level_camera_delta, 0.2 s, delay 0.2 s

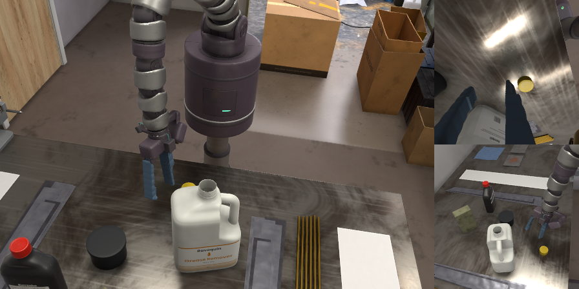R -116 986 934, 14 98 -14, 52 5 85, 79. Camera 1951, 3 66 75, 100 -5 0

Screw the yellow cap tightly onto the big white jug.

R540514560514470516500
